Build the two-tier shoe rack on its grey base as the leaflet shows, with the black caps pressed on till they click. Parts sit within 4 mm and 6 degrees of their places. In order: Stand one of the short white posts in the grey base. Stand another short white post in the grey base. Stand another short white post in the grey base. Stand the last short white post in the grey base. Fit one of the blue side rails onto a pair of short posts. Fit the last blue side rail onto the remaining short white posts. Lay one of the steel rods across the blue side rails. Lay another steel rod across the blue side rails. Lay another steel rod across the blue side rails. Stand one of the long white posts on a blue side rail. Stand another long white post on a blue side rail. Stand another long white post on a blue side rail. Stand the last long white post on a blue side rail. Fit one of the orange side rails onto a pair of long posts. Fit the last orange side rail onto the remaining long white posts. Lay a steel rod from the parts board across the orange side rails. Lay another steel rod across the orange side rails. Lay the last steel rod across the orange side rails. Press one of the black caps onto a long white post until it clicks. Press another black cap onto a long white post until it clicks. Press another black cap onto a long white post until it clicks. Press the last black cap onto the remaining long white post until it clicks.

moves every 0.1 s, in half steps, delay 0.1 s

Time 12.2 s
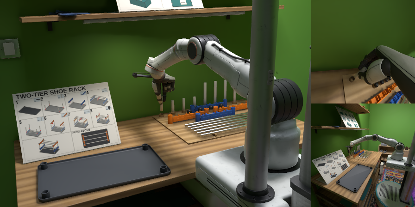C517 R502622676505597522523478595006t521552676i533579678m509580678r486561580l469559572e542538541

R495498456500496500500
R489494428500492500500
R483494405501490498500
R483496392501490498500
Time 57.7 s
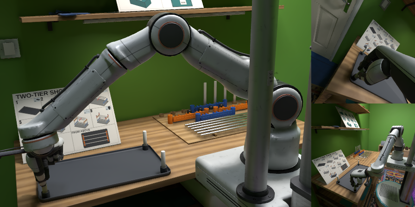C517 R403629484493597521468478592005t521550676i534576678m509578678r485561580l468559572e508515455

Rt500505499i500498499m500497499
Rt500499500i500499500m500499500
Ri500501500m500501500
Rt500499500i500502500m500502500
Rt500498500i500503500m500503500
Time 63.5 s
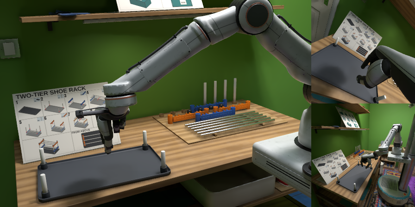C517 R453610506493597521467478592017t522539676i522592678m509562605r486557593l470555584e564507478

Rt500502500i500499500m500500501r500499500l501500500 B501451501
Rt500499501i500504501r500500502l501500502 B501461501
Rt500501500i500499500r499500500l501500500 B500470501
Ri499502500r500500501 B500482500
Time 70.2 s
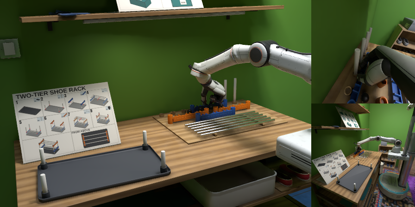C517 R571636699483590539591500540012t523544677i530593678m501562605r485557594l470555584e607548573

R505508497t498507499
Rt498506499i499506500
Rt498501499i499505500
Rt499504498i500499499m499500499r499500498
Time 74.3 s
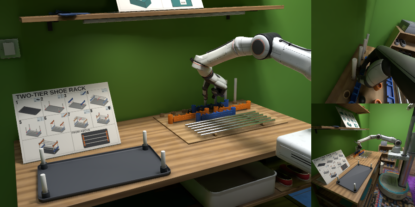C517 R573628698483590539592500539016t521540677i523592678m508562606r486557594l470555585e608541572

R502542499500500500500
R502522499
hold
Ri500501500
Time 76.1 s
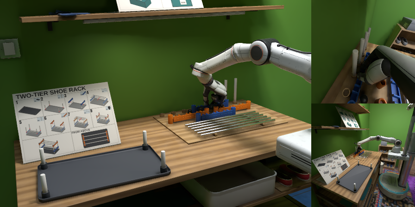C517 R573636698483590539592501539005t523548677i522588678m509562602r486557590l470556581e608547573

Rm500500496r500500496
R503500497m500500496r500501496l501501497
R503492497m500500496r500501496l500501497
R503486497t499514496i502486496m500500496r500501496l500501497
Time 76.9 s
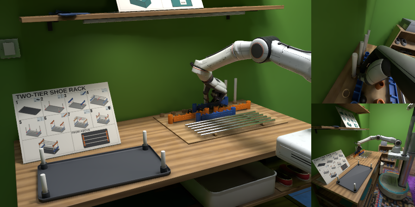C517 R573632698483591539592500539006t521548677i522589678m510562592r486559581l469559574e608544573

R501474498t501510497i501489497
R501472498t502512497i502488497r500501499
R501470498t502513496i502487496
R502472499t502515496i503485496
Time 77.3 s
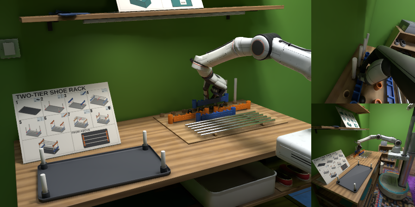C517 R573626698483591539592500539006t521549677i522589678m510563589r486560580l469559573e609541572

R502474499i502485496
R502482499
hold
hold
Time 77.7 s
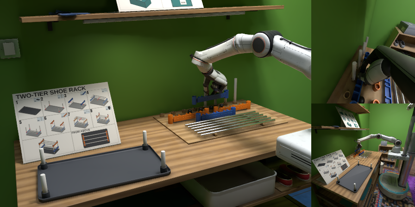C517 R573621698483591539592500539006t521549677i522589678m510563589r486561580l469559573e609539571

hold
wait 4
R500498494
R491496476500494500500
R480494456500488500500
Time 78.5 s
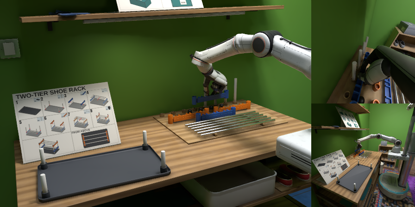C517 R573622698483591539592500539006t521549677i522589678m510563589r486561580l469559573e609538571

R474494442500484500500
R469494436500482500500
R468494434500482500500
R466494433498482499500
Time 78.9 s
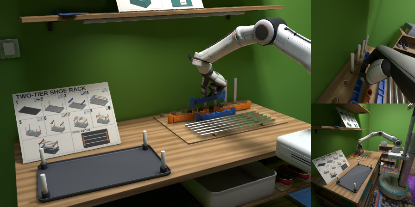C517 R568620688480590537588500548006t521549677i522589678m510563589r486561580l469559573e609524564

R468492434498482499500
R468492434498482499500
R469494436498482499500
R467494436498482499500
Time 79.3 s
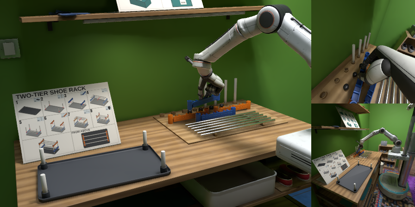C517 R560619672475591534580500560006t521549677i522589678m510563589r486561580l469559573e609513556

R467494436499482502500
R468494434499482502500
R470494434498482499500
R468492434498480499500
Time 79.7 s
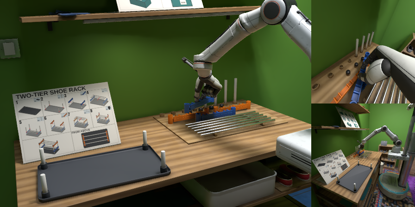C517 R552618658470591530571500571006t521549677i522589678m510563589r486561580l469559573e610505548

R469492436498480501500
R469494436498482501500
R469494436500482500500
R466494435500480500500
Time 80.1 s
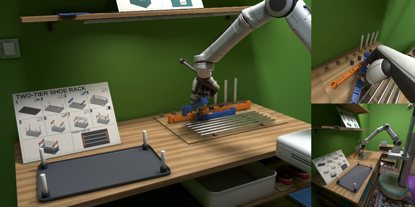C517 R545616643466591525560500580006t521549677i522589678m510563589r486561580l469559573e611499541

R467494436498480499500
R469494436498482501500
R467494436498482501500
R467494436498482499500
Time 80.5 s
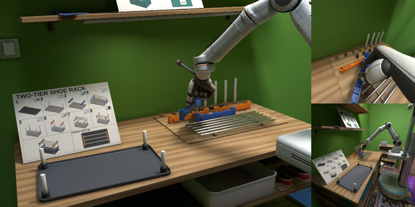C517 R537615629463591520548500588006t521549677i522589678m510563589r486561580l469559573e612495534

R467492436500480500500
R470494434499480502500
R469494436498482501500
R467494436498482499500
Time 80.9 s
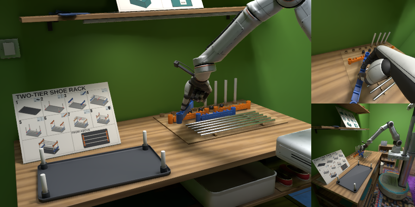C517 R529613614461591515535500594006t521549677i522589678m510563589r486561580l469559573e613492528

R467494436498480499500
R467494436499480502500
R467494436499482502500
R467494436498482501500
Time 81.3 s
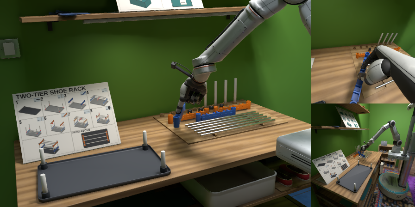C517 R523612602460591509524500597006t521549677i522589678m510563589r486561580l469559573e614489522

R467494436498480499500
R469494436498480499500
R467492436498480501500
R467494436499482502500
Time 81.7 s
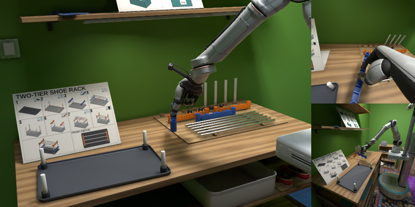C517 R515611587459591503510501600006t521549677i522589678m510563589r486561580l469559573e615488518

R467494436499482502500
R466494435498480501500
R467494436498480499500
R467494436500480500500
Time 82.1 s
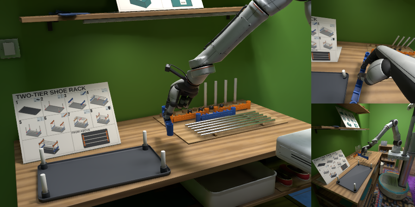C517 R507609571458591496494501600006t521549677i522589678m510563589r486561580l469559573e615487514

R466494435499480502500
R466494435498482501500
R467496438498482501500
R466502439499482502500
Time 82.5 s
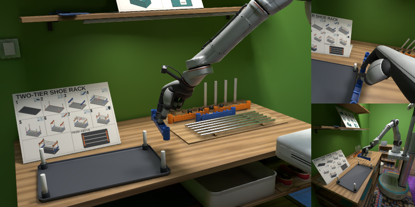C517 R499608556460591491480501598006t521549677i522589678m510563589r486561580l469559573e614487510

R476518455500486500500
R486530471498490499500
R496524486
R501508496499498502500
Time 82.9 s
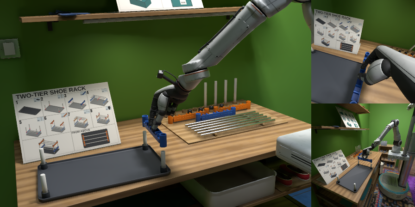C517 R493611546461591486470502595006t521549677i522589678m510563589r486561580l469559573e611488509

hold
hold
hold
hold
R502506499
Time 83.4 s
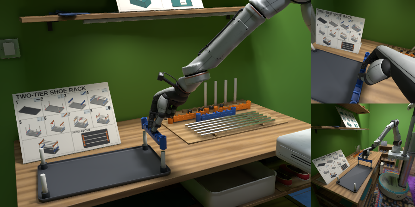C517 R493612545461591486469502595006t521549677i522589678m510563589r486561580l469559573e610489509

R500512500
R500526500
R502536501
R504536499
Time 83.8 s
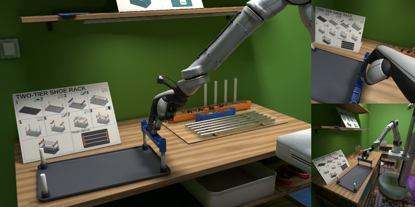C517 R493616545461591486469502595006t521549677i522589678m510563589r486561580l469559573e609490509

R502528499
R502514499
hold
hold
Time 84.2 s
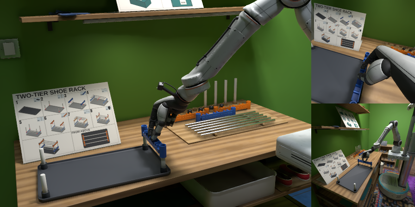C517 R493620545461591485469502595006t521549677i522589678m510563589r486561580l469559573e605492510

hold
R502504501t501508498i501492498
Rt499500500i500499500
Rt500499500i500501500
Rt500498500i500502500
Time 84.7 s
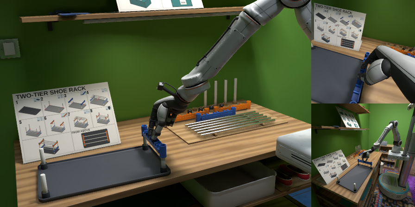C517 R493620545461591486469502595006t522549677i522589678m510563589r486561580l469559573e605492510

Rt500498500i500502500
Rt500497500i500503500
Rt500492500i500505500m500499506r500499502l500499502
Ri499505500r500497509l501497508
Rt499492500i499505500m499499511l500499506
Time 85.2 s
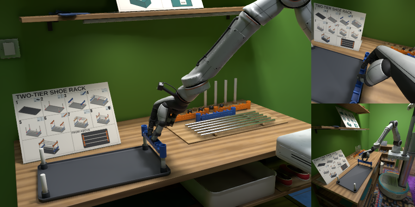C517 R493620545461591486469502595014t522543677i522593678m510562592r486560581l469558574e605492510

Rr500499504l500499503
R504488501m499501506r500500503l500500502
R505460504500498500500t500501500i499500500m500500506r500499506l501498506
R513448519504494495500i500499500m500500503r500498504l501498504
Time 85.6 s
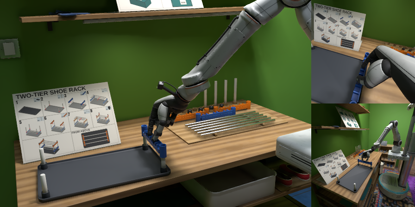C517 R493620545461591486469502595021t521537677i521598678m509562601r486558588l469557579e606492510

R523460542506488487500t500501500i500498500m500500503r500500503l501500503
R530478559506482481500i500498500l501500501
R533488569506480479500i500498500
R535490571506478479500
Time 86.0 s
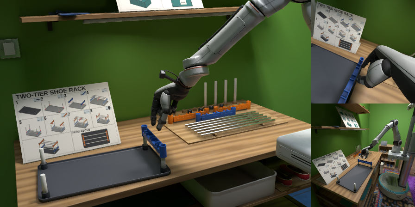C517 R498611555472595486460502592019t521538677i521597678m509562605r486557594l470555584e612488512

R536496572506476481500m500500501
R538498572508476481500
R541500571507476483500
R539500571507476485500
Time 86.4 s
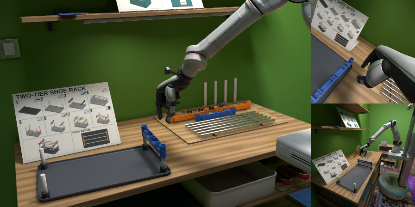C517 R505610570486598487447503585019t521538677i522596678m509561605r486557594l470555585e614488518

R541502571505474485500
R541502569504474487500
R540502569504474489500
R542502567503474490500
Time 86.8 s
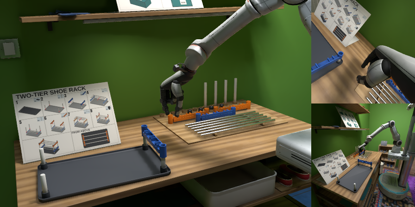C517 R515610588500599490431508572019t521538677i522596678m509561605r486557594l470555585e615490525

R543502570502472492500
R545504570500472492500
R547504573500470494500
R550506574499468496500
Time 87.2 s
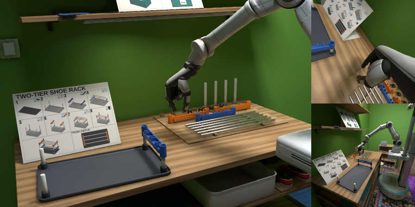C517 R524611603509599491419513557019t521538677i522596678m509561605r486557594l470555585e616493533

R556506576498466499500
R559506579499466502500
R563508580499464502500
R564510578499464504500
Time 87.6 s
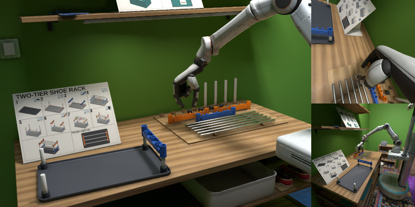C517 R536612621512599493407514534019t521538677i522596678m509561605r486557594l470555585e618498544

R565514574498464506500
R568514573498464508500
R568514571500464508500
R569514567500464508500
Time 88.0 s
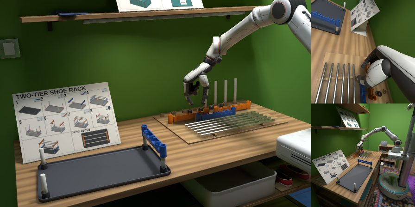C517 R549614637509599494401510507019t521538677i522596678m509561605r486557594l470555585e622507558

R570516565499466510500
R570518564501466511500
R572520560501466511500
R571522553503468511500
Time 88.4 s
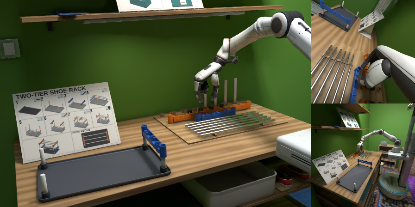C517 R563618652502600496402502481019t521538677i522596678m509561605r486557594l470555585e627521572

R567528548503470509500
R549534532502478507500
R528538517501488504500
R511526504500494500500
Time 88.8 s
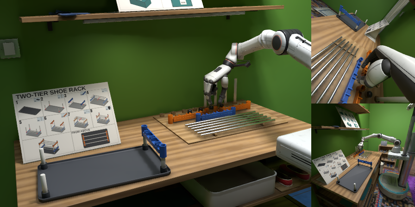C517 R575624661495600497408495462019t521538677i522596678m509561605r486557594l470555585e633539582

R504510499501498498500
hold
hold
R501524496
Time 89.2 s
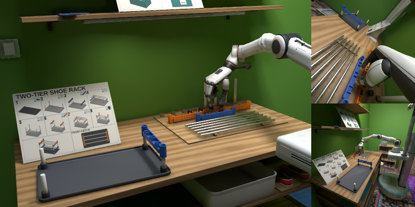C517 R576626662495600498408495461019t521538677i522596678m509561605r486557594l470555585e633543583

R501548496
R501558496500502500500
R501546498
R501526498
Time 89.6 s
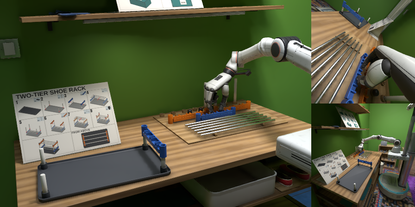C517 R576634662496600498408495461019t521538677i522596678m509561605r486557594l470555585e633546584

hold
Rt500504500i500494500
hold
Ri500494500
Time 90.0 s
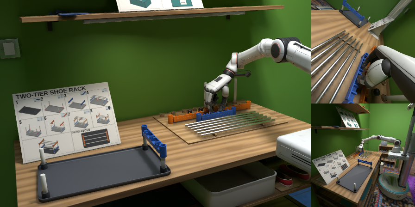C517 R576636662496600498408496462017t522539676i522595678m509561605r486557594l470555585e633547584

Rt499504500i500494500
Ri500494500
Rt499504500i500497500
Rt500506500i500499499
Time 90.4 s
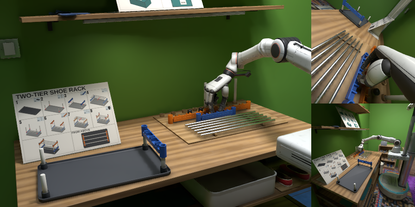C517 R576636662496600498408496462012t521541677i522588679m509562605r486557594l470555585e633547584

hold
Rt500506499
Rt500506500
Rt500501500
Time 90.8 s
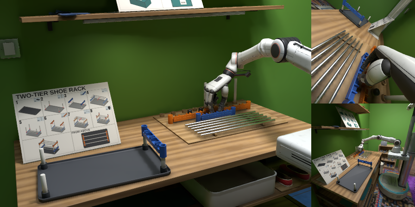C517 R576636662496600499408496462008t521546677i522589678m509562606r486557594l470555585e632547584

Rt501506498i501493498m500500498r500500499l500500499
Rt501511496i502487496m500499495r500500496l500500496
Rt502515495i503483495l501500496
Rm500500495r500500496l501501496
Rm500500495r500500496l501501496
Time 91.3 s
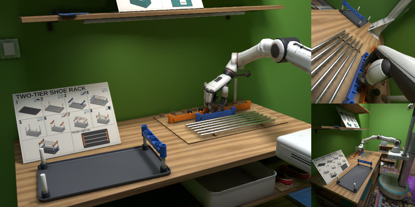C517 R576636662496600498408496462006t521547676i522588678m509562603r486557591l470555582e632547584

R503506497i502485496r500500496
R503498497m500500496r500501496l500501497
R503490497m500500496r500501496l500501497
R503484497
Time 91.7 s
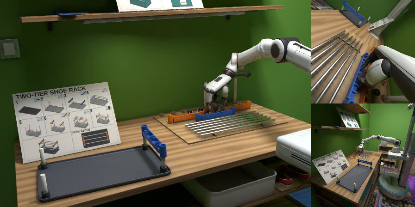C517 R576636662496600498408495462006t521547676i522587678m509562597r486557586l470556577e633547584

R501478498i502485495m500500496r499501496l500501497
R501480498
R501478498m500501497r499502498l500501498
R501474496
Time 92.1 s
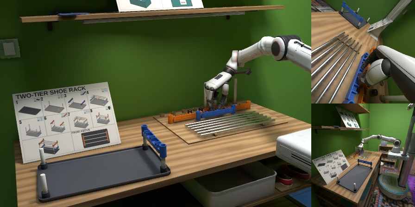C517 R576632662496600498408495462006t521547676i522587678m509562592r486558581l469558574e633545584

R501470496m500502498r500502499l500501499
R501472498
R501472498
R501474498
